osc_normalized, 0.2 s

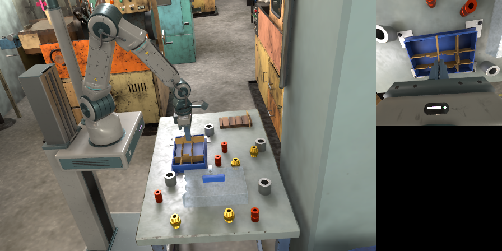R 423 -24 89, 4 0 -100, 2 -100 0, 2. Base. Camera 598 -1079 796, -14 84 -52, 99 9 -11

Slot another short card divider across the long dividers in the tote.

[-0.025, -0.027, -0.061, 0.008, 0.000, 0.026, 1.00, 0.000, 0.000, 0.000]
